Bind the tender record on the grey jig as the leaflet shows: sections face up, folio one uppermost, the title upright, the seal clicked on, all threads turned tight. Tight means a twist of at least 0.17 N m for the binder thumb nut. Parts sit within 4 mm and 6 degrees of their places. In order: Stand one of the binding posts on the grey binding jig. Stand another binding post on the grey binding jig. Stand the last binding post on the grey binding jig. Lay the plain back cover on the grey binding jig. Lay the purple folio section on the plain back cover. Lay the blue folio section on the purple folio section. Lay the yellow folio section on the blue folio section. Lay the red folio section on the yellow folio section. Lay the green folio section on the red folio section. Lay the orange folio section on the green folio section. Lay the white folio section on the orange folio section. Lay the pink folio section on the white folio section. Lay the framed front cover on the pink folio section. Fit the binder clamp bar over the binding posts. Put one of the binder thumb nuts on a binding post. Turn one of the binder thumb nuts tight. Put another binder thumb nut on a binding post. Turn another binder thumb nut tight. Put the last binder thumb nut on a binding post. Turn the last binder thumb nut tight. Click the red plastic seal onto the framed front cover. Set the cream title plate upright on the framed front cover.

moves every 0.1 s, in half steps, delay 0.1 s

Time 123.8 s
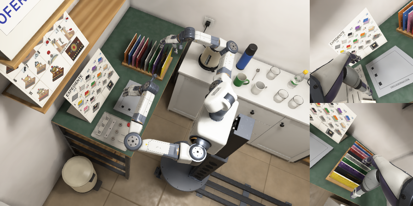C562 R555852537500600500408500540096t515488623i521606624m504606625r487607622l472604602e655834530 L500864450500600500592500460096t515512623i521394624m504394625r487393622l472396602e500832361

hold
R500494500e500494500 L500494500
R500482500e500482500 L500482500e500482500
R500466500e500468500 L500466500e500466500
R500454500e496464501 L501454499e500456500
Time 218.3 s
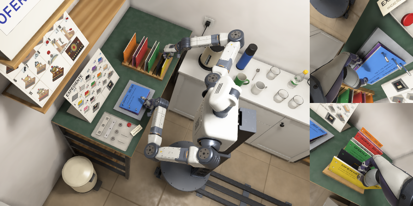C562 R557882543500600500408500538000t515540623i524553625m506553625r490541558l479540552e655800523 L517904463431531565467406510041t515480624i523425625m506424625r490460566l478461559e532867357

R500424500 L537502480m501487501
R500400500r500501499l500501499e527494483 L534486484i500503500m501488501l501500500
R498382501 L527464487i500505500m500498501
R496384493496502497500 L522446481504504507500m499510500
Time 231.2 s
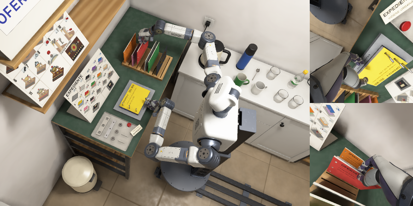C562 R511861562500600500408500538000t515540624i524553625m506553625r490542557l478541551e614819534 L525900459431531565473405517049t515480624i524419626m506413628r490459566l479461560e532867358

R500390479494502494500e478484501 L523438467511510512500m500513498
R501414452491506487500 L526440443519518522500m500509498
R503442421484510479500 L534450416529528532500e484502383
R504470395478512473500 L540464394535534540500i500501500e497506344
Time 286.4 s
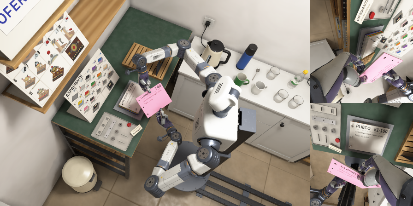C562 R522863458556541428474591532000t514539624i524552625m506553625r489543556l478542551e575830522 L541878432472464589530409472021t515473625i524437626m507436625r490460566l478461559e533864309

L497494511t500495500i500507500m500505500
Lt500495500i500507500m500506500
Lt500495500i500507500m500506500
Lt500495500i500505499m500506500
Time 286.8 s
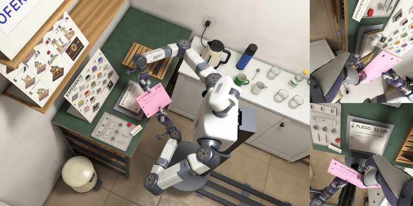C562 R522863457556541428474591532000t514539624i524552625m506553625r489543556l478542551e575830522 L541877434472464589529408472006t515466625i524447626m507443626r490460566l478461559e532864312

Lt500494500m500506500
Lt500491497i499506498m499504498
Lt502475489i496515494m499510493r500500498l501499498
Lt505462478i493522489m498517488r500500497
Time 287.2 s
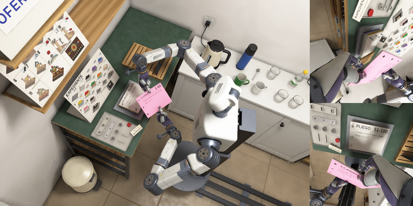C562 R522863457556541428474591532000t514539624i524552625m506553625r489543556l478542551e575830522 L541877434472464589529408472001t515464625i525448626m506447625r490460566l478461559e532864312

Lt506459475i492524488m498518488r500500497l501499497
Lt506458475i491525487m497519488r500500497
Lr500500497l500500498
Rt506533483i495484492m499485491 Lr500500497l500500498
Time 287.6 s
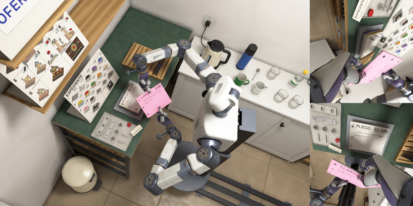C562 R522863457556541428474591532000t514539624i524552625m506553625r489543556l478542551e575830522 L541877434472464589529408472000t515462624i524449626m507448624r490460561l479460556e532864312

Rt502512496i498494498m500494497 Lr500500497l500500498
Rt500499500i499501500m500501500
Rt500497500i499503500m500503500 Lr500499497l500499498
Rt500496500i500505500m500504500
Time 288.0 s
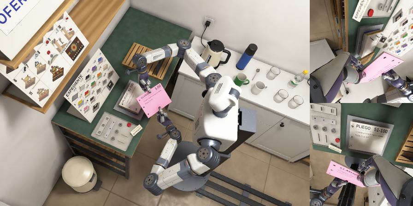C562 R522863457556541428474591532002t514537624i525553625m506555625r489543556l478542551e575830522 L541877434472464589529408472000t515462624i524449626m507448624r490460559l479460554e532864312

Rm499503500
Rt500499500i499504500r500499501l500499501 Lr499499499l500499498
Rt501500500i499503500m500501500r500498504l500499504
Rl501497504
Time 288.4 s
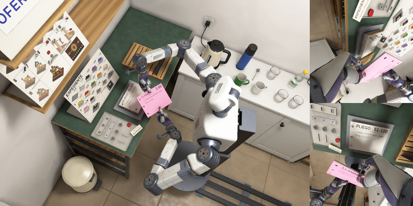C562 R522863458556541428474591532010t514534624i524558625m506558625r490542557l478541552e575830522 L541877434472464589529408473000t515462624i524449626m507448624r490458556l478458551e532864312

R497498504r500499506l501499505 Lt507458475m498518489r500498499
R493496508m500501500
R487490518r500500504l500500503
R485486531502500504500
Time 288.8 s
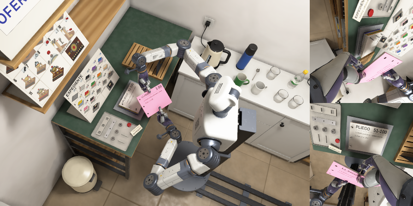C562 R521862459556541428474591532010t514534624i524559625m506559625r490541563l478539557e575830522 L541877434472464589529408473000t515462624i524449626m506448624r490457556l478458551e532864312

R492482552508496510500r500500502l500500502
R506482574514490517500l501500502 L499500503
R527484595522486527500 L494504510498496496500
R544488610528482535500r500499501 L486508521495490491500
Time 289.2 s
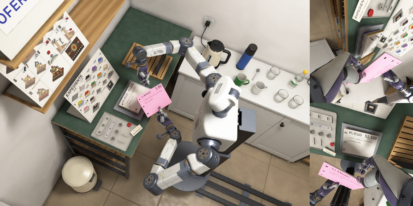C562 R522859475555555437461584538011t514534624i524559625m506560625r490541565l479539560e582825527 L540877435471465589528408473000t514462624i524449626m506448624r490457556l478458550e532864313

R552494620531480540500 L472514540491482484500
R554500623532480542500 L458520557489474476500
R554508621531480540500 L449524569486468471500i492526486
R553512619531480540500 L444528574485466467500
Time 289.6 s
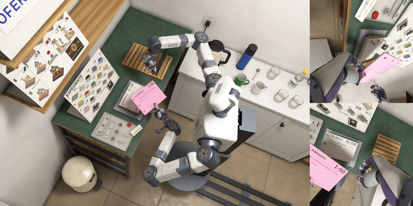C562 R531859499543579457435561546011t514534624i524559625m506560625r490540566l479539560e601820533 L532881444454476585519403483000t514462624i524449626m506448624r490457556l478458550e530866324

R553518619531480540500 L442528577485466467500
R555522618531480540500 L444528574485468469500
R555528613530482538500e630446470 L455528559487474475500
R552532608529482537500e612456464 L467526543489480481500
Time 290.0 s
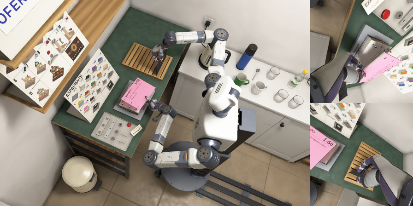C562 R542864526522596482415528545011t514534624i524559625m506560625r490540566l479539560e632810532 L519888459431498573498400496000t514462624i524449626m506448624r490457556l478458550e530868347

R545536594524486532500e582466467 L479522525493488488500
R532538571519490526500e553480476 L491514509
R518534541511494517500e523490488 L497510499
R507524517e507496496
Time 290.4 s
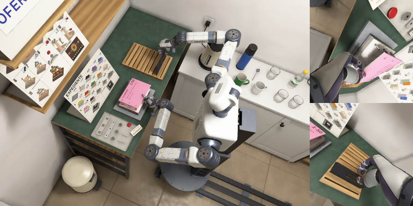C562 R549872545502600500408502538011t514534624i524559625m506560625r490540566l479539560e650803526 L515893464426506567491400500000t514462624i524449626m506448624r490457556l478458550e532868356

R502512504501500502500
hold
L500498500
hold
R500500500
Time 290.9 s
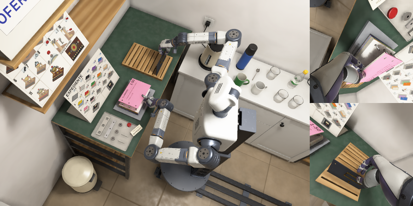C562 R550874546500600501407499538011t514534624i524559625m506560625r490540566l479539560e651802525 L515893463426506567491400500000t514462624i524449626m506448624r490457556l478458550e532868356

L500500500500498500500t508458474m499517490
hold
hold
hold
R498504501 L500504500502498499500
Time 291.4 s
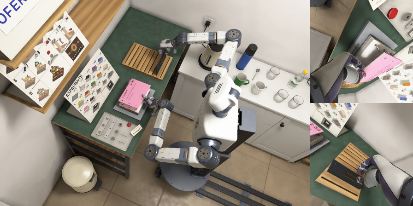C562 R550874546500600501407500538011t514534624i524559625m506560625r490540566l479539560e651802525 L515893464426507567491400500000t515462624i524449626m506448624r490457556l478458550e532868356

R496506502 L502508499504498498500
R493512504 L502512499504496498500
R491516505 L500514500504496498500
R493522504 L500516500i492527485
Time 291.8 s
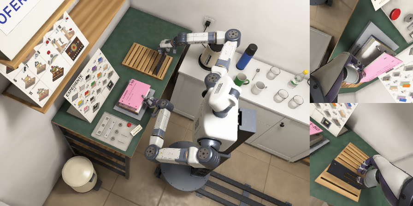C562 R549876547500600501407499538011t514534624i524559625m506560625r490540566l479539560e650803526 L515895463425506565490401498000t515462624i524449626m506448624r490457556l478458550e533869356

R496524502 L500516500
R498524501 L502516499499500498500
R500524500 L500514500499500494500
R500518500 L500506500494502489500
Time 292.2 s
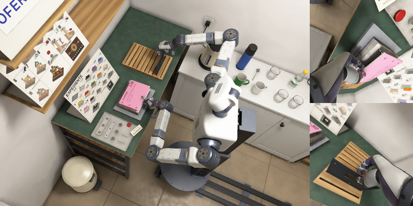C562 R548881547500600501407500538011t514534624i524559625m506560625r490540566l479539560e647804527 L515899463424508565488401497000t515462624i524449626m506448624r490457556l478458550e534870356

R500510500 L497500499490502485500
R500506500 L497502499485502481500
L498502501485504481500
L500502500487504484500
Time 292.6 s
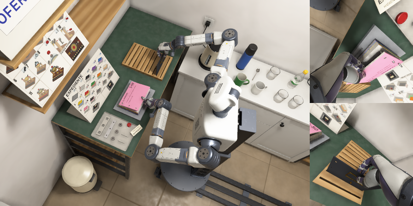C562 R548884547500600501407500538011t514534624i524559625m506560625r490540566l479539560e646804527 L515900463426520565477403504000t515462624i524449626m506448624r490457556l478458550e533868357

L499502498490502490500
L500502500493500495500
hold
hold
